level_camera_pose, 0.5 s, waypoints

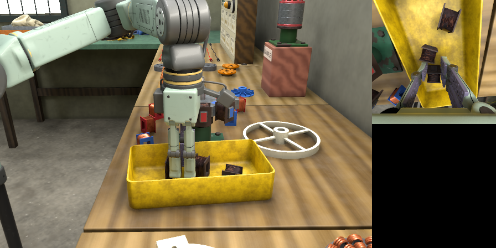R -6 290 514, 0 100 1, -12 1 -99, 29. Base. Camera 328, 0 38 92, 100 1 0
R499572379500600501488501401029 B500500500

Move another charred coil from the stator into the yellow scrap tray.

R499572379500600501488501401040
